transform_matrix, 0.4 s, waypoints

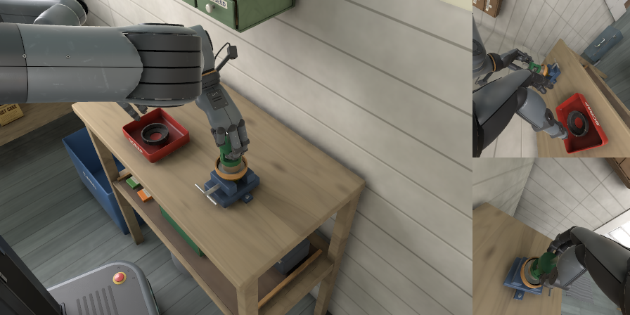R 519 -104 153, 0 0 -100, 9 -100 0, 47, tips 17 14 124, 26 77 125, 6 77 125, -14 43 56. L 343 120 169, 30 14 -94, -41 91 1, 86, tips 17 5 124, 28 -98 125, 6 -98 124, -13 -40 66. Base. Camera 283 -704 788, 26 63 -73, 91 -42 -4
right matrix: 0.996 0.086 -0.003 0.519 0.086 -0.996 -0.001 -0.104 -0.003 0.001 -1.000 0.153; gripper: 0.047; thumb: 0.017 0.014 0.124; index: 0.026 0.077 0.125; middle: 0.006 0.077 0.125; ring: -0.014 0.043 0.056
left matrix: -0.863 -0.407 0.299 0.343 -0.382 0.913 0.143 0.120 -0.331 0.009 -0.944 0.169; gripper: 0.086; thumb: 0.017 0.005 0.124; index: 0.028 -0.098 0.125; middle: 0.006 -0.098 0.124; ring: -0.013 -0.040 0.066
base: 0.000 0.000 0.000

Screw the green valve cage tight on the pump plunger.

right matrix: 0.730 0.684 -0.001 0.519 0.684 -0.730 -0.004 -0.104 -0.003 0.003 -1.000 0.153; gripper: 0.052; thumb: 0.017 0.012 0.124; index: 0.026 0.081 0.125; middle: 0.006 0.081 0.125; ring: -0.013 0.042 0.057
left gripper: 0.087; index: 0.029 -0.098 0.125; middle: 0.006 -0.099 0.124; ring: -0.013 -0.040 0.067
